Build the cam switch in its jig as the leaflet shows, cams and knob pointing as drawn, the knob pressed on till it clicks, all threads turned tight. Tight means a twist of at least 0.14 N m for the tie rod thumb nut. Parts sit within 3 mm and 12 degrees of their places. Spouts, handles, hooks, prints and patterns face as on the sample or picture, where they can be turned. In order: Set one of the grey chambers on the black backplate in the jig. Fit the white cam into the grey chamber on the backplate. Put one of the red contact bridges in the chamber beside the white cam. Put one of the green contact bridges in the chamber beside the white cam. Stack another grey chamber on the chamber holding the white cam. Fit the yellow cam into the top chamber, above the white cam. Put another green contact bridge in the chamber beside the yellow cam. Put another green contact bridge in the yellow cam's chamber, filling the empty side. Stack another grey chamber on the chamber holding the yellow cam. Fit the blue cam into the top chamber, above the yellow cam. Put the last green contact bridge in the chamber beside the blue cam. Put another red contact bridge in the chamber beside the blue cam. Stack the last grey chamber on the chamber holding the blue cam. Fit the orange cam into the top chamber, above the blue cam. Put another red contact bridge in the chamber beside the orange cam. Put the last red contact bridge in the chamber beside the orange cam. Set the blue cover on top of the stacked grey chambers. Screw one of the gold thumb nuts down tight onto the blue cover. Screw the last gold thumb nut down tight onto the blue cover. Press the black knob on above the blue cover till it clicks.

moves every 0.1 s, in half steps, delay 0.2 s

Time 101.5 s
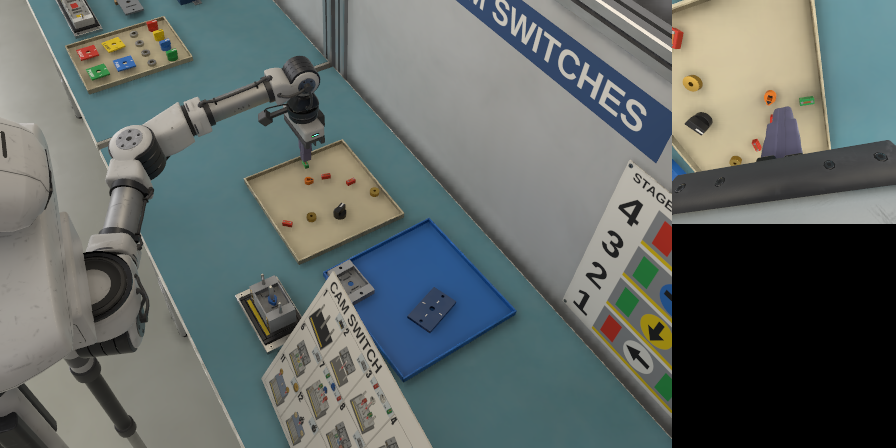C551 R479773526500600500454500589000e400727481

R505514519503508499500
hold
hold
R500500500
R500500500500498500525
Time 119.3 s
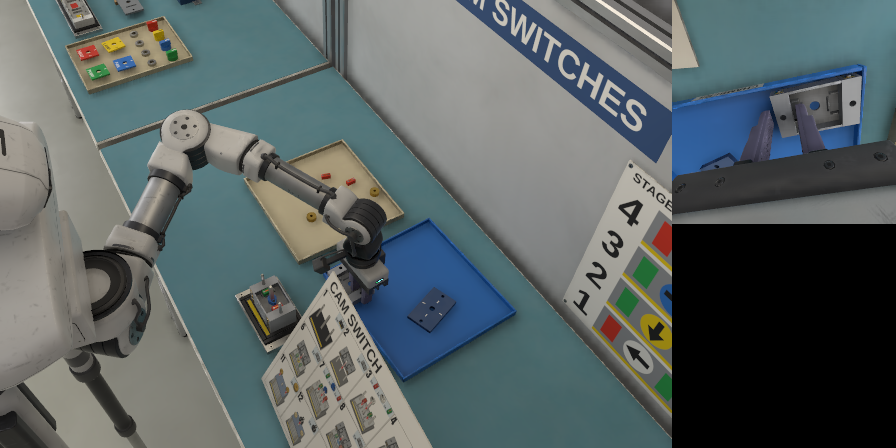C551 R510785438501600501444499583028e428713475

hold
hold
R500482500502500501495
R497460501e493474495
R481436505e474462496
R461426511500502500500e453460499
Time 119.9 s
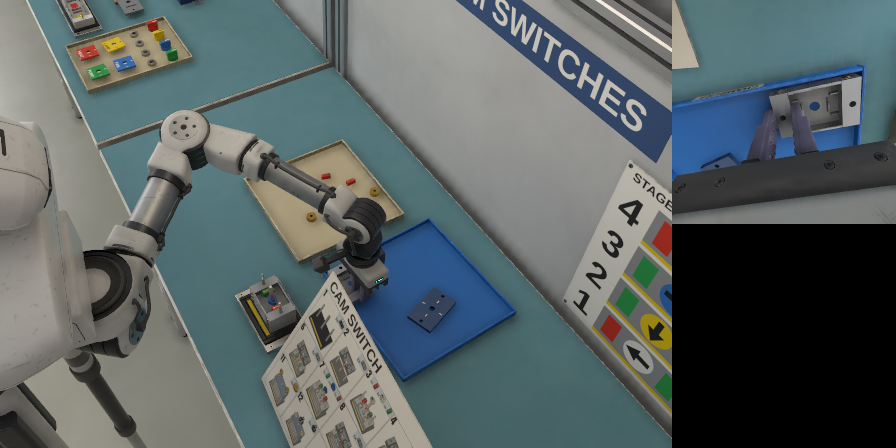C551 R510784438501600501444499583018e428712475

R438428516e431470505
R422438519497502501500e417500515
R413444507497504501500e415510514
R417448487500504500500e426496503
R430458453502504501500e455480495
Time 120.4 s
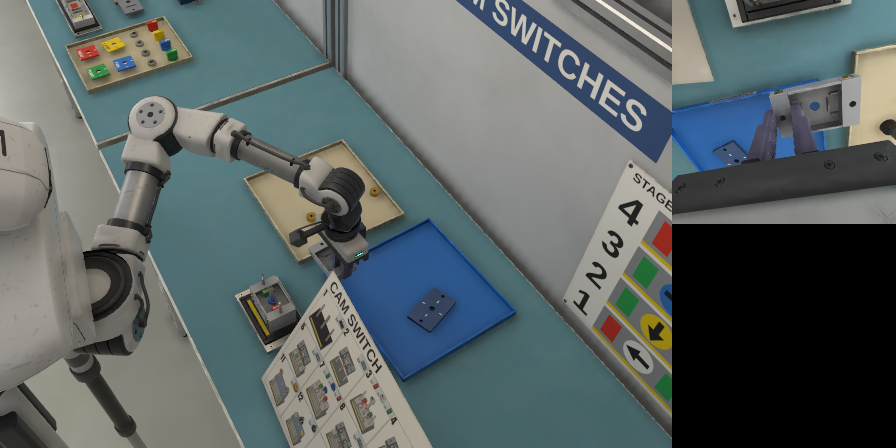C551 R500768441501600502445499583018e414705476

R443474426499504502500e480476492
R442494419499504502500
R435506429499504502500
R441508447498504499500
R458508464
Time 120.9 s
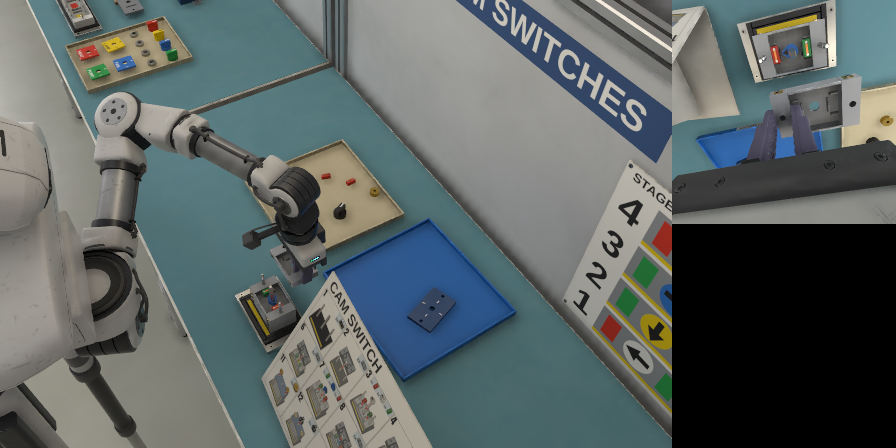C551 R480758429501600501448500585018e402702475

R478506480
hold
hold
hold
R500504500
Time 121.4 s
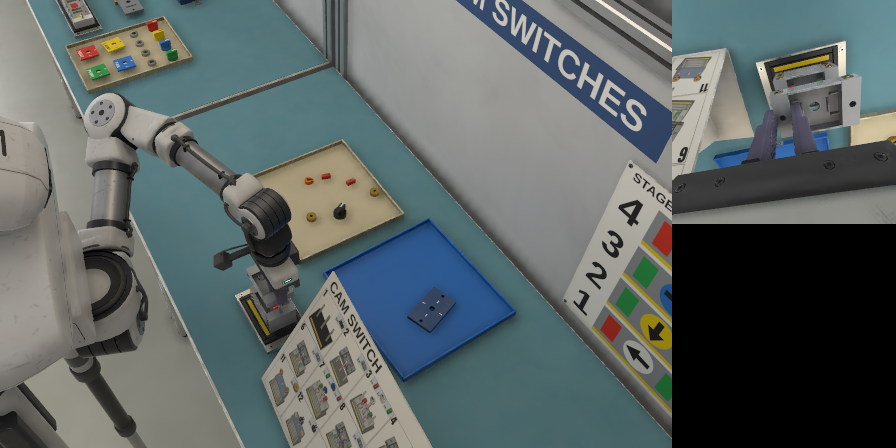C551 R470759420501600500450501586018e398703475

R501510498501500503500
R501514498
R500518500e502498501
R500522500e497502503
R500526500
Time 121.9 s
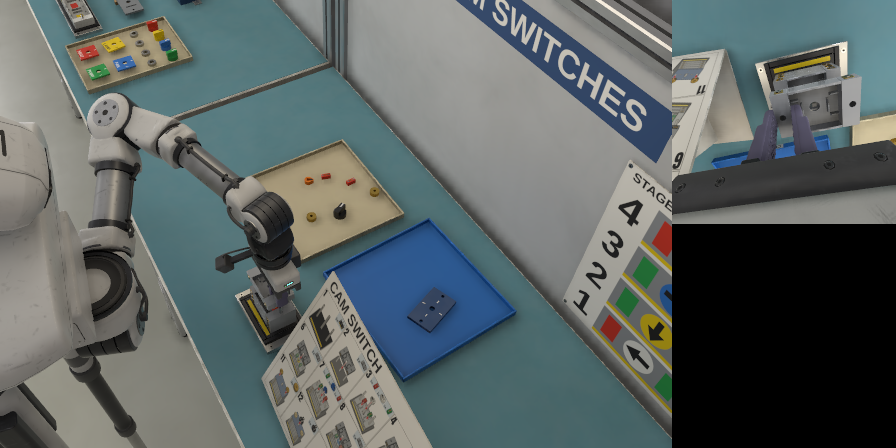C551 R470762420500600501450500586018e399703475

R500530500
R500530500
R500526500
R500518500
R500508500
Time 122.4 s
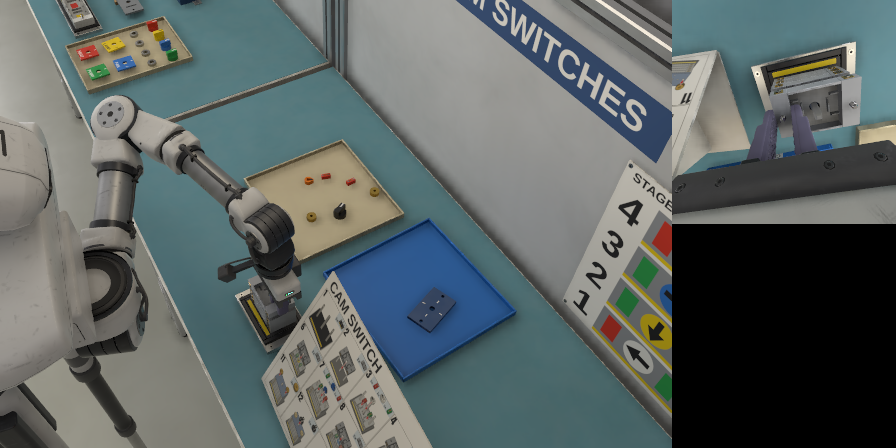C551 R470769420500600501450500586018e400705476

R500502500
hold
hold
R500502500500500500510
R500502500500500500508
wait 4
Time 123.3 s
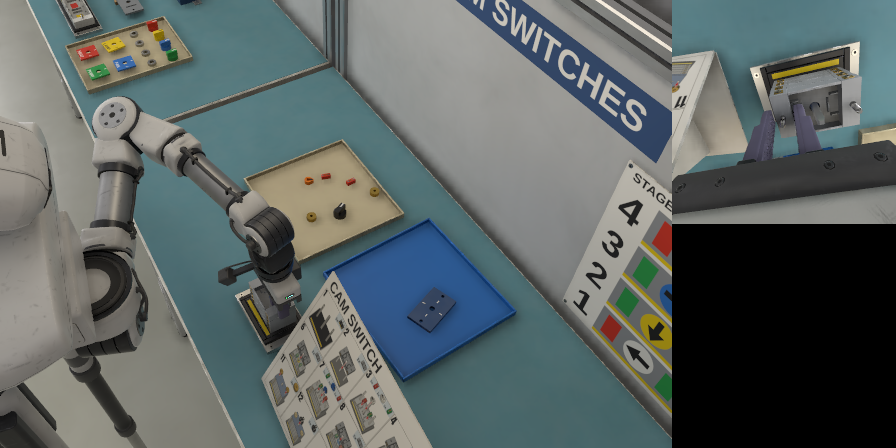C551 R470771420500600500450500586024e400706477

R500494500
R500482500
R500466500
R500452500e493478491
R502448518500504500500e484482492
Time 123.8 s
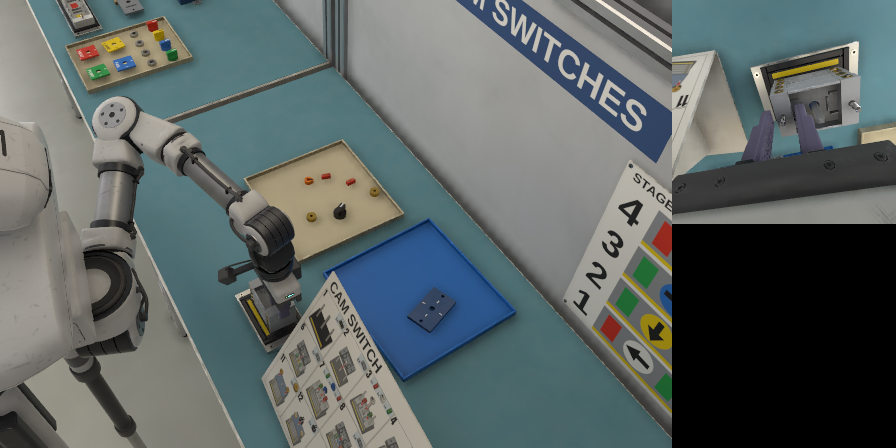C551 R470769420500600501450500586026e400705476

R505450547500508500500
R509464576500512500500
R510488594500514500500
R512508601500516500500e465534506
R511516603502516501500e470532505
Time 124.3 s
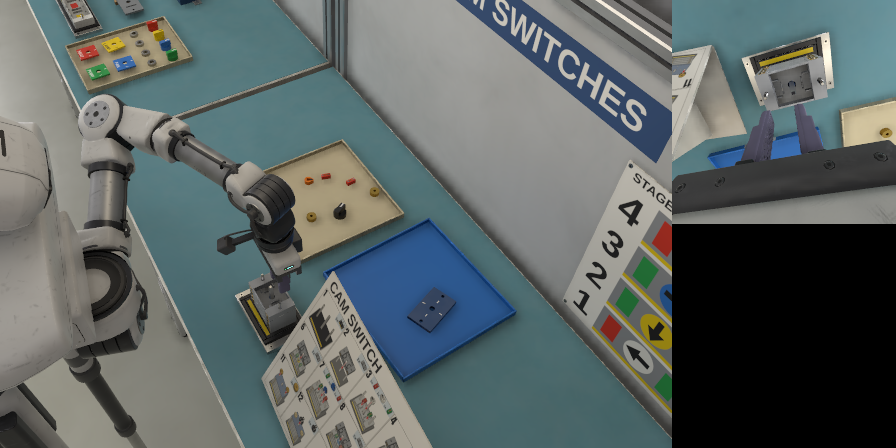C551 R471757429500600501454500589026e394704476

R510520605502516501500e479532505
R511522603502518501500e483532506
R511524603502518501500e487530506
R511526603501516498500e492526503
R511526603501516498500
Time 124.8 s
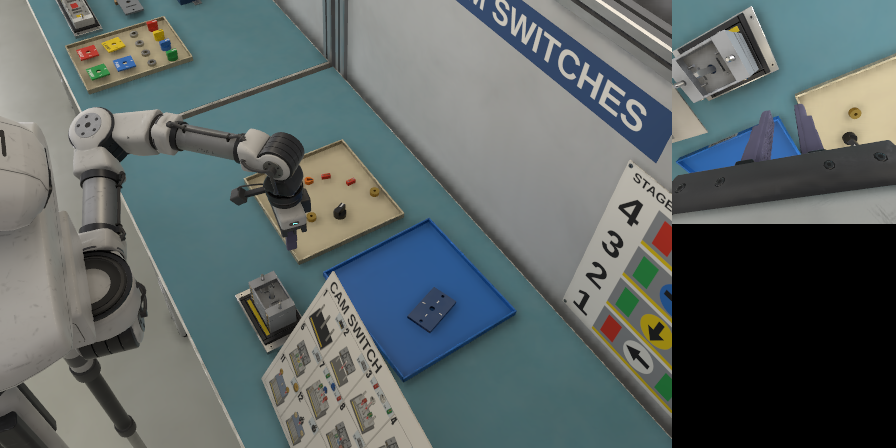C551 R474761456500600500468500595026e387714477

R511524603503516499500
R512526601502516501500
R511526603502516501500e519514505
R513526604502518501500e517514505
R513524604503518499500e526514506
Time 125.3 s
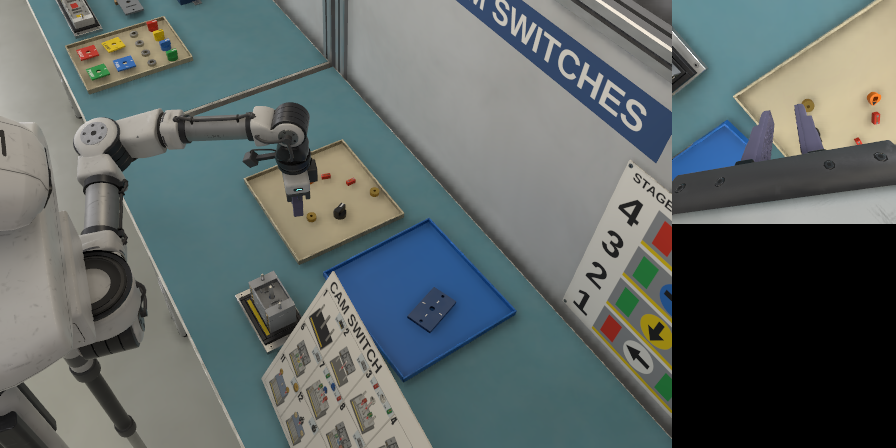C551 R476767483500600500482500598026e387721479

R512528599503516499500e532514506
R511532597503514499500e532516506
R511532582500514500500e535516505
R508530561502510501500
R507524537503506499500
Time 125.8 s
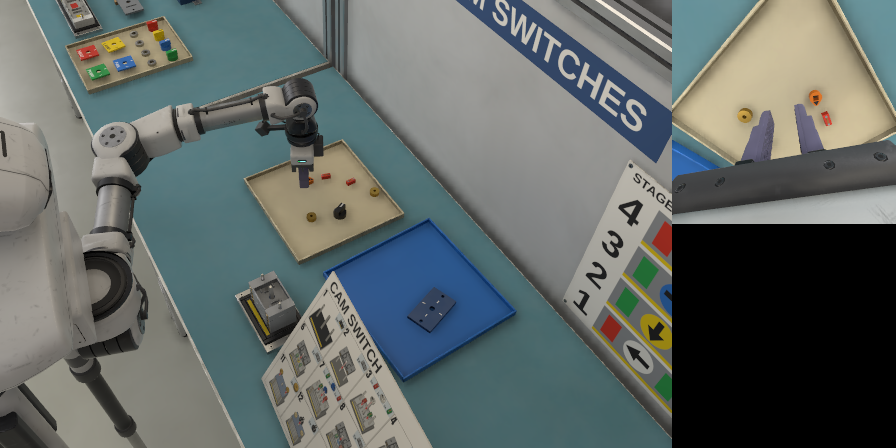C551 R478774510499600500497500600026e394725480

hold
hold
hold
R500516500
R502532501
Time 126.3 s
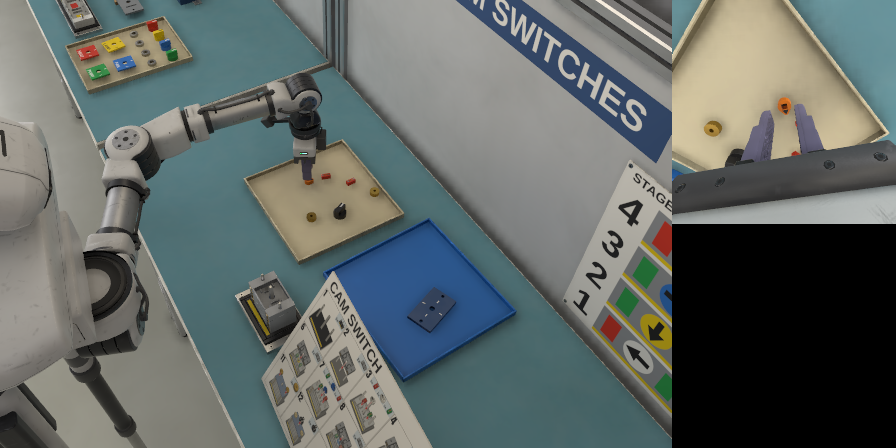C551 R480779518500600501503499600026e398727481

R502536501
R500526500
R498514499
hold
hold
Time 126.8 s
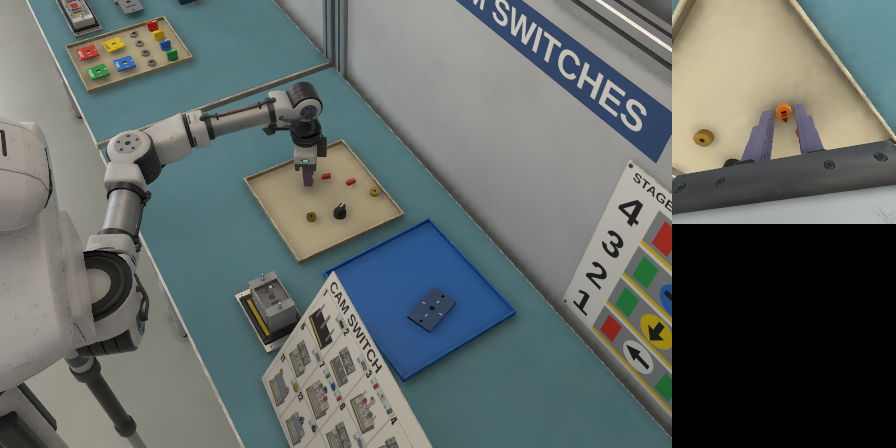C551 R480785519500600501503499600026e398731481

R501500498500500500487
hold
R500500500
hold
hold
hold
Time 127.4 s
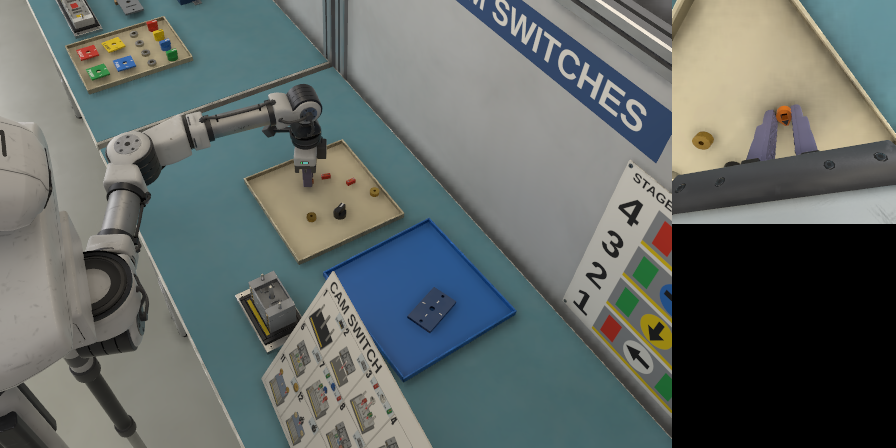C551 R480786518500600501503499600017e397731481

R500500500500500500496
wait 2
R500482500
R500460496
R496440477500496500500e494462498
R493434452500492500500
R488444422500486500500
